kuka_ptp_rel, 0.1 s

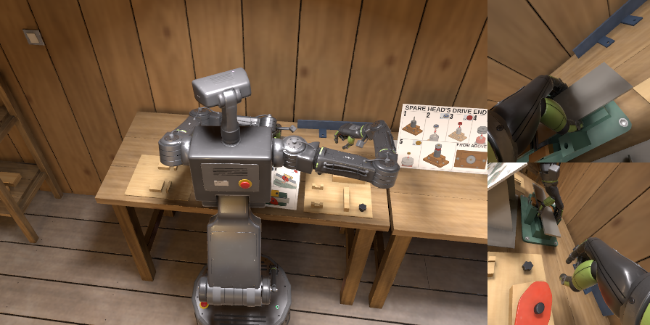R joints 95 108 -106 103 138 -56 -77, 330 -447 168, 17 20 -96, 62 74 27, 14, tips 15 26 124, 15 67 125, 6 43 74, -10 40 66, -21 39 59. L joints 70 -6 -92 93 34 -90 91, 404 -167 101, -1 -4 -100, -99 15 0, 65, tips 19 -6 124, 20 -88 125, 3 -84 125, -13 -87 122, -28 -88 108. Torso joints 468. Base. Camera -1079 -141 1501, 69 6 -72, 5 -100 -3

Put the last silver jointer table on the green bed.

R: PTP_REL {A1 0.00, A2 -0.07, A3 -0.03, A4 -0.08, A5 0.03, A6 0.00, A7 -0.02}
L: PTP_REL {A1 -0.22, A2 0.04, A3 -0.16, A4 -0.19, A5 -0.21, A6 0.25, A7 -0.02}
L: GRIP(50.9)
L: SET_thumb({thumb_x -0.9, thumb_y 20.5, thumb_z 4.5})
L: SET_index({index_x 0.0, index_y -11.3, index_z 1.4})
L: SET_middle({middle_x -0.3, middle_y -4.3, middle_z 0.9})
L: SET_ring({ring_x -0.3, ring_y -3.0, ring_z 0.6})
L: SET_little({little_x 0.4, little_y -2.6, little_z -0.6})
